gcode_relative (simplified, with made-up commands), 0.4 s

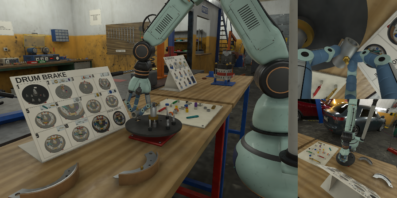R 465 91 86, 17 0 -99, 99 0 17, 18, tips 0 -21 144, 5 14 142, -5 14 142. Base. Camera -9 787 355, 49 -83 -25, -86 -51 -1

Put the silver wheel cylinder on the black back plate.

G91 G1 X-0.2 Y0.1 Z-10.0 A0.0 B0.0 C0.0 S31.6
